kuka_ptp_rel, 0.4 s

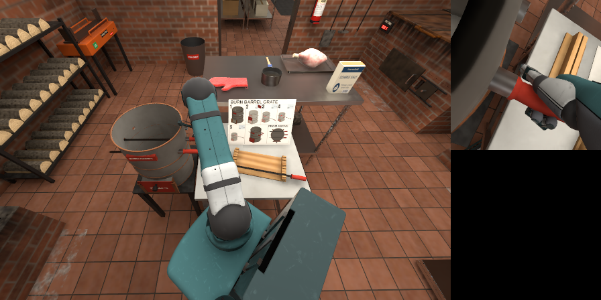R joints 36 53 90 36 33, 493 -277 842, -22 56 -80, 29 -74 -60, 0, tips 66 96 79, 21 42 79, 5 44 73. Torso joints 686. Base. Head -53 52. Camera -15 113 1630, 37 -48 -79, -79 -61 0

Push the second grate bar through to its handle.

PTP_REL {A1 0.03, A2 0.04, A3 -0.07, A4 0.04, A5 -0.03}
SET_index({index_x 0.7, index_y 12.6, index_z 8.1})
SET_middle({middle_x 0.0, middle_y 10.5, middle_z 18.4})
